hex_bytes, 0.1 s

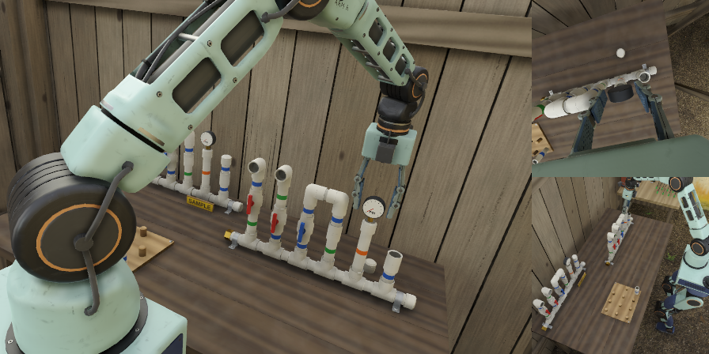R 293 322 709, 7 99 12, 90 -2 -43, 64. Base. Camera 564, 5 37 93, 99 -12 0

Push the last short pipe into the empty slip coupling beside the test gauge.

80E8037838008008008A0800800800
